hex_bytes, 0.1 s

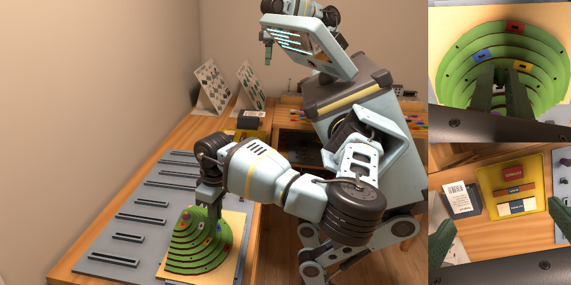R 230 240 1247, 0 100 0, -23 0 -97, 110. L -9 523 579, 0 100 0, -48 0 -88, 15. Base. Camera 635, -1 46 89, 100 2 0

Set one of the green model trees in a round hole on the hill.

80080080080080080000084390E821800800800E60800800800
